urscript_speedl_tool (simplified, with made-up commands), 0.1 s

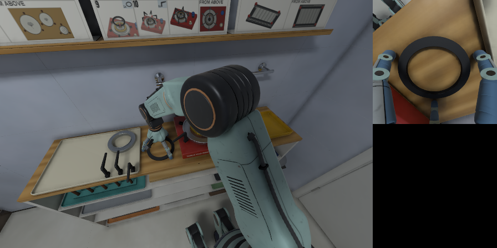R -139 570 399, 0 100 0, -68 0 73, 142, tips 0 -89 143, 77 44 142, -77 45 143. Base. Head -23 45. Camera 584, 0 71 71, 100 0 0

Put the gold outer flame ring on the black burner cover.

speedl(in_tool([0.000, 0.000, -0.050, 0.00, 0.00, 0.00]), a=5)
rq_move(0)
set_thumb([0.000, 0.000, 0.000])
set_index([0.000, 0.000, 0.000])
set_middle([0.000, 0.000, 0.000])
set_base([0.000, 0.000, 0.00])
set_head([0.00, 0.00])
